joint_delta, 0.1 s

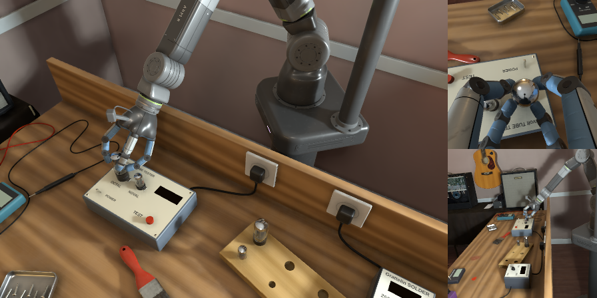R joints 21 26 39 118 -110 -2 -140, 570 202 117, 57 40 -72, -1 -87 -49, 34, tips 0 -23 146, 28 1 146, 0 28 147, -22 0 146. Camera 438 827 794, -14 -66 -74, -98 22 -1

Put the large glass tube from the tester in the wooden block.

R453467444496489466536485t500513494i479498491m499476489r519503491
